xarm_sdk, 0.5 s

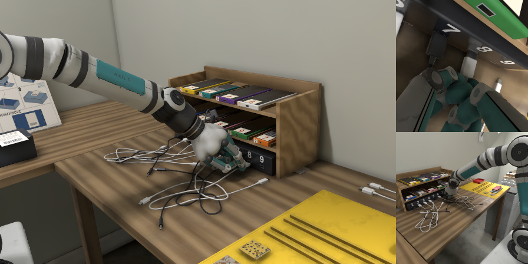R 686 -17 18, 62 -23 -75, -32 -95 3, 6, tips 0 -7 143, -21 7 91, 7 9 148, 14 1 115, 9 -9 117. Base. Camera 159 -779 459, 45 82 -34, 86 -50 -7
arm.set_servo_cartesian([686.5, -16.8, 18.1, 177.7, -41.4, -17.2])
arm.set_gripper_position(32)
arm.move_thumb(0.0, -7.2, 142.8)
arm.move_index(-20.6, 7.2, 90.5)
arm.move_middle(7.0, 9.1, 147.7)
arm.move_ring(14.3, 1.5, 115.5)
arm.move_little(9.3, -8.8, 116.7)
base.move(0.0, 0.0, 0.0)

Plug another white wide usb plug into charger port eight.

arm.set_servo_cartesian([691.3, -15.2, 17.4, 177.8, -41.4, -17.3])
arm.set_gripper_position(0)
arm.move_thumb(0.0, 1.7, 138.1)
arm.move_index(-19.8, 7.0, 92.8)
arm.move_middle(5.4, 7.5, 146.3)
arm.move_ring(13.5, -3.9, 111.5)
arm.move_little(11.5, -4.6, 112.5)
base.move(-0.1, 0.0, 0.0)
